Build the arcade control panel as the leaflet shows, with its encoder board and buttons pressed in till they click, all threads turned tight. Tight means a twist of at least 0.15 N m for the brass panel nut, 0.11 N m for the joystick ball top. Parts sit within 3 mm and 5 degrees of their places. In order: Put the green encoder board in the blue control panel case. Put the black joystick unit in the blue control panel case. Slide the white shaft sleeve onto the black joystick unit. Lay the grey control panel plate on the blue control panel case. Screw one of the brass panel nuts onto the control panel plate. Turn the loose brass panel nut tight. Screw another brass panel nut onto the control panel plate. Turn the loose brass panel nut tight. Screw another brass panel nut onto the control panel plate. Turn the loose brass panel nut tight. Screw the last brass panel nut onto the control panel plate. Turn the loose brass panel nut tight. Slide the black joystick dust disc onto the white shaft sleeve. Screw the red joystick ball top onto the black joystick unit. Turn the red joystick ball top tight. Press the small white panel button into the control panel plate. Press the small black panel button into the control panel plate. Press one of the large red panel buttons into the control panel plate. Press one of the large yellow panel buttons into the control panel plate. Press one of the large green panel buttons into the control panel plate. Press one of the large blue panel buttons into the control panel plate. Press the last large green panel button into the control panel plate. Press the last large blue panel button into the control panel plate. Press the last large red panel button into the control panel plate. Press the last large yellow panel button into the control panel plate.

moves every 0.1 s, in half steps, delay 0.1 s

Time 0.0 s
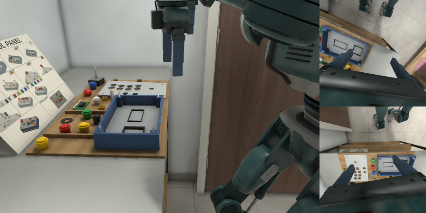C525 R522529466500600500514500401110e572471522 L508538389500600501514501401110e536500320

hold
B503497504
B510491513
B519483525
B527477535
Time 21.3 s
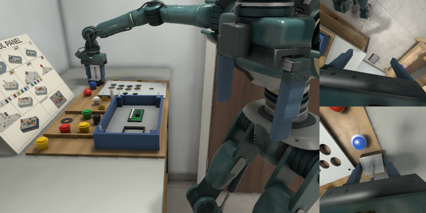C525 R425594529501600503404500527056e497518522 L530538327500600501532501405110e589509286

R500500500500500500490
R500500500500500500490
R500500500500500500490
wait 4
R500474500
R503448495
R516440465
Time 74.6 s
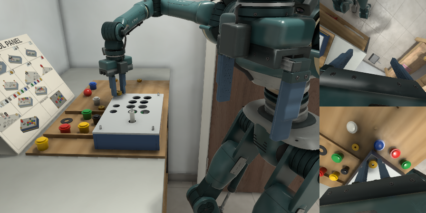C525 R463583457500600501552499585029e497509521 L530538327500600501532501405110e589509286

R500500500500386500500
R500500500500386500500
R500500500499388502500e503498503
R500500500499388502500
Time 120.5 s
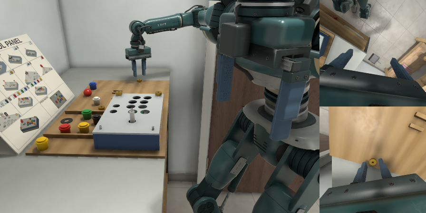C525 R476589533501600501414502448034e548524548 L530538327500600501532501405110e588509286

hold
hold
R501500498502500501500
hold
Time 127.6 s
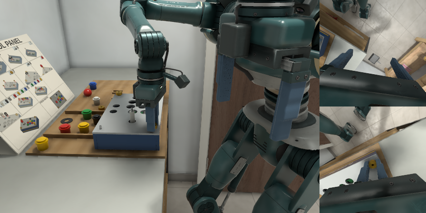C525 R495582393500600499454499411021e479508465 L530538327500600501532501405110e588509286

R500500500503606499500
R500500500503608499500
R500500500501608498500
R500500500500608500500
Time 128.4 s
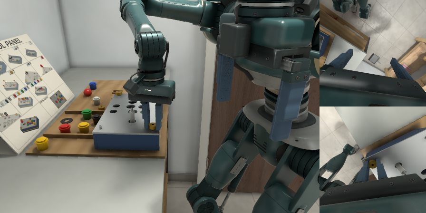C525 R495582393500600500413500549021e480505464 L530538327500600501532501405110e588509286

R500500500501606498500
R500500500501608498500
R500500500503608499500
R500498500503606499500
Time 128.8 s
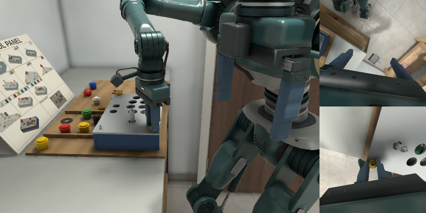C525 R495582393500600500473500596021e480503464 L530538327500600501532501405110e588509286

R500498500503608499500
R500498500503608499500e504482495
R500498500503608499500
R500498500502600501510
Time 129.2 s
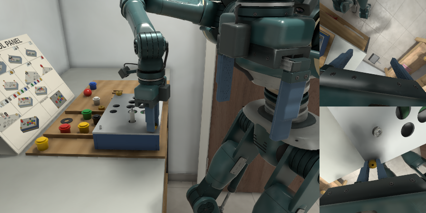C525 R495582393501600500551500586021e481501463 L530538327500600501532501405110e588509286

R500498500502564501508
hold
hold
R500502500500492500500
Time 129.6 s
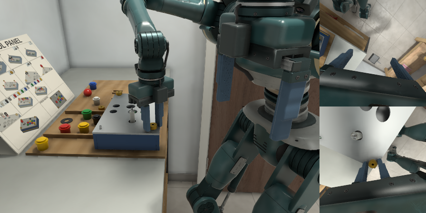C525 R495582393500600500579500561029e481499462 L530538327500600501532501405110e588509286

R500502500500454500500
R500500500500412500500
R500500500500392500500
R500500500500388500500
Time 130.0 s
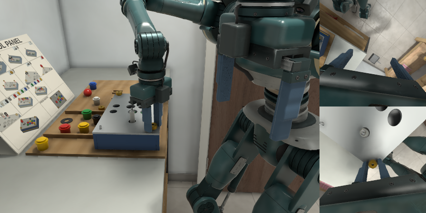C525 R495582393500600500546500589029e481502463 L530538327500600501532501405110e588509286

R500500500498386499500e498508504
R500500500498386499500
R500500500500388500500
R500500500500388500500
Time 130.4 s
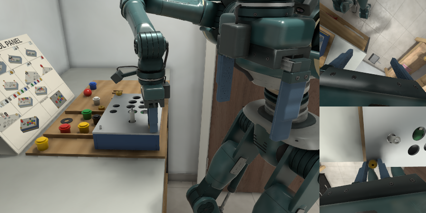C525 R495582393500600500464500593029e480504464 L530538327500600501532501405110e588509286

R500500500500388500500
R500500500497388501500e499504502
R500500500498388499500
R500500500500388500500
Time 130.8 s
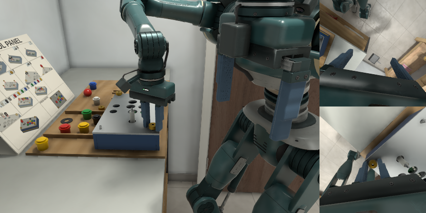C525 R495582393500600500407500536029e480506464 L530538327500600501532501405110e588509286

R500500500500388500500
R500500500498388499500
R500500500498386499500e500502500
R500500500499388502500
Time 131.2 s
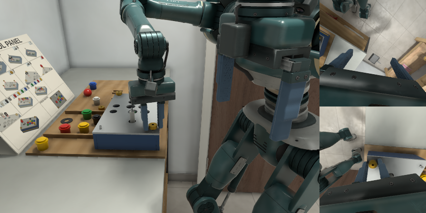C525 R495582393501600500410500455029e480508465 L530538327500600501532501405110e588509286

R500500500499388502500
R500500500500386500500
R499500502500388500500
R500500500500388500500e499502502
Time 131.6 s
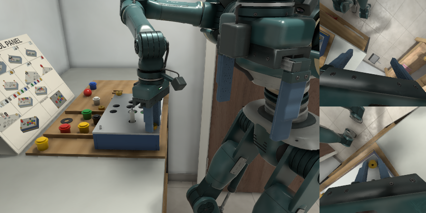C525 R495582393500600500474500404029e479509465 L530538327500600501532501405110e588509286

R500500500500388500500
R500500500500388500500
R500500500500388500500
R500500500500386500500e500502500
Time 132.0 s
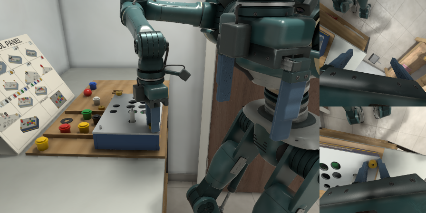C525 R495582393500600500553500416029e479510465 L530538327500600501532501405110e588509286

R500500500500386500500
R500500500500396500500
R500500500500434500500
hold
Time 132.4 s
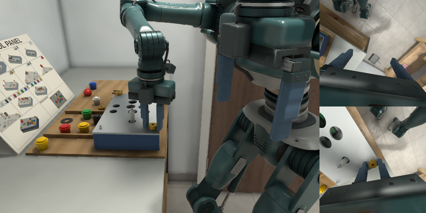C525 R495582393500600500597500477029e479511465 L530538327500600501532501405110e588509286

hold
hold
R500500500500500500484
hold
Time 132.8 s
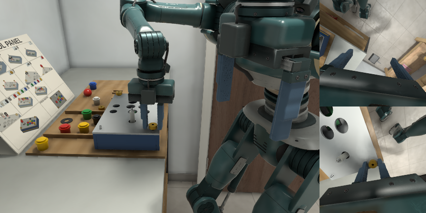C525 R495582393500600500598500482028e479511465 L530538327500600501532501405110e588509286

hold
hold
R500500500500526500500
R500500500500570500500
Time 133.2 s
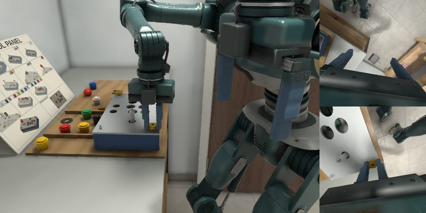C525 R495582393500600500598500480022e479511465 L530538327500600501532501405110e588509286

R500500500500600500500e501492498
R500500500500610500500
R500500500500612500500
R500500500500612500500
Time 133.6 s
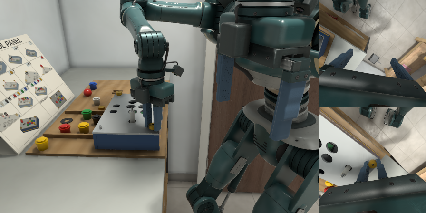C525 R495582393500600500560500420022e479510465 L530538327500600501532501405110e588509286

R500500500500614500500e502492496
R500500500500614500500
R500500500500612500500
R500500500500612500500
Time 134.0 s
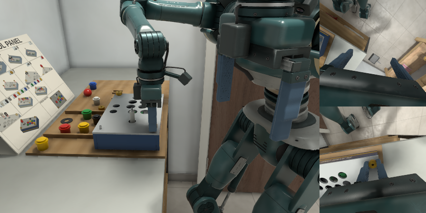C525 R495582393500600500480500402022e479509465 L530538327500600501532501405110e588509286

R500500500500612500500
R500500500501612498500e502490496
R500500500501612498500
R500500500502614501500
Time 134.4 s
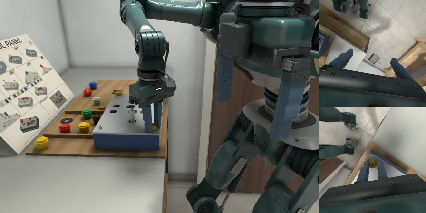C525 R495582393500600500414500449022e480507465 L530538327500600501532501405110e588509286

R500500500502612501500
R500500500501612498500
R500500500500612500500
R500500500500614500500e503488499
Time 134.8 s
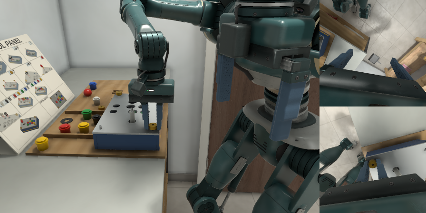C525 R495582393500600500404500529022e480506464 L530538327500600501532501405110e588509286

R500500500500614500500
R500500500500612500500
R500502500500612500500
R500502500502612501500
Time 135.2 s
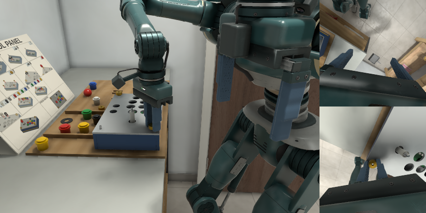C525 R495582393500600500458500591022e480504464 L530538327500600501532501405110e588509286

R500502500501612498500
R500502500501612498500e503488493
R500502500502614501500
R500502500502612501500
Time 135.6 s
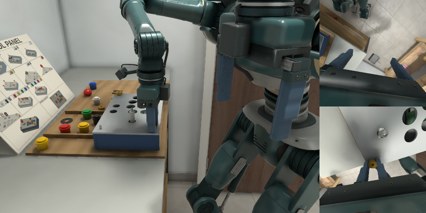C525 R495582393500600500539500592022e481501463 L530538327500600501532501405110e588509286

R500502500501586498510
R500502500501544498507
hold
hold
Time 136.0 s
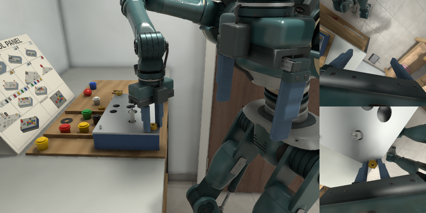C525 R495583393501600500579499562029e481501463 L530538327500600501532501405110e588509286

R500498500500474500500
R500498500500430500500
R500500500500400500500
R500500500498390499500e498506504
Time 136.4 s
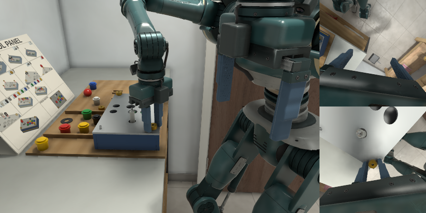C525 R495583393501600501554499584029e481502463 L530538327500600501532501405110e588509286

R498500499498386499500
R500500500499386502500
R500500500499388502500
R500500500500388500500
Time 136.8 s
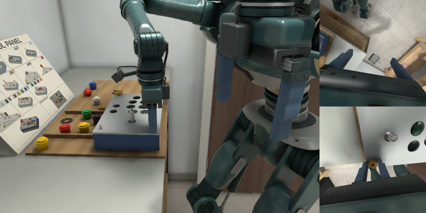C525 R495583393500600501474499597029e480504463 L530538327500600501532501405110e588509286

R500500500500388500500
R500500500498388499500e499504502
R500500500498386499500
R500500500500386500500
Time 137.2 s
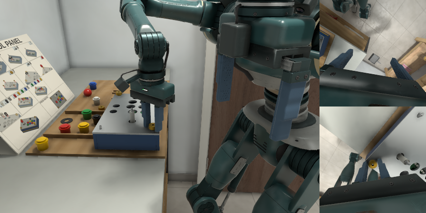C525 R495583393500600500411500545029e480506464 L530538327500600501532501405110e588509286

R500500500500388500500
R500500500500388500500
R500500500500388500500e499502502
R500500500498388499500
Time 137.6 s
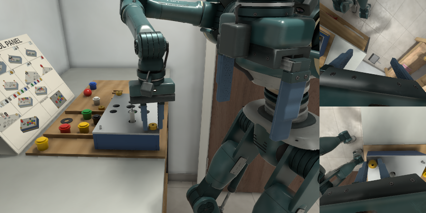C525 R495583393500600500407500464029e480508464 L530538327500600501532501405110e588509286

R500500500498388499500
R500500500500388500500
R500500500500388500500e500500500
R500500500500388500500
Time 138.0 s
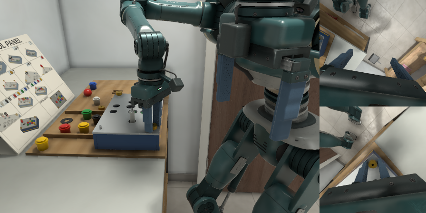C525 R495583393500600500464500407029e479509465 L530538327500600501532501405110e588509286

R500500500500386500500
R500500500500386500500
R498500499498388499500
R500500500498388499500e500504500
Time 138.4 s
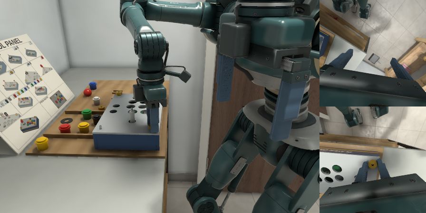C525 R495582393500600500545500411029e479510465 L530538327500600501532501405110e588509286

R500500500500388500500
R500500500500386500500
R500502500500412500500
R500500500500458500500
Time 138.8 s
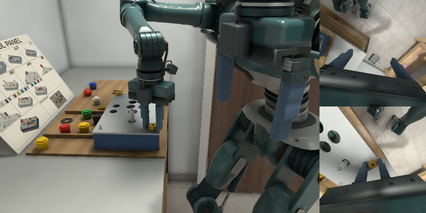C525 R495583393501600500596499472029e479512465 L530538327500600501532501405110e588509286

hold
hold
hold
R500500500500500500484
hold
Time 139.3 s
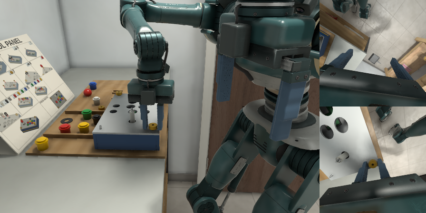C525 R495583393501600500598499482029e479512465 L530538327500600501532501405110e588509286

hold
hold
hold
hold
R500500500500524500500e501494498
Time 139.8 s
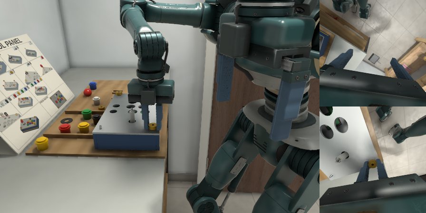C525 R495583393501600500598499483023e479512465 L530538327500600501532501405110e588509286

R500500500500564500500
R500500500500594500500
R500500500502604501500
R500500500502604501500
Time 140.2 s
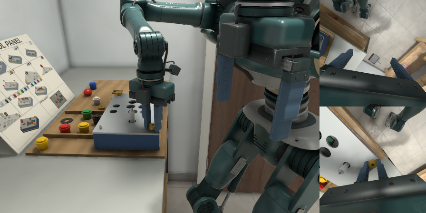C525 R495583393501600500571500430023e479511465 L530538327500600501532501405110e588509286

R500500500502604501500e501490498
R500502500502604501500
R500502500502604501500
R500502500502604501500
